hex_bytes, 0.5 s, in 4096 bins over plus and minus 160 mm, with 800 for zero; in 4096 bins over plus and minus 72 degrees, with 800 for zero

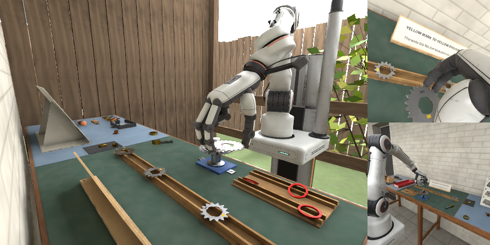R 115 176 519, -2 100 -2, -97 -3 -26, 82, tips 22 14 177, 34 118 178, 9 118 178, -15 61 79, -31 59 72. Base. Camera 302, 0 22 98, 100 2 0

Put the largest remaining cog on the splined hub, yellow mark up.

2D470F8248007F894B811800800800800800800800800800800800800800800800800800800
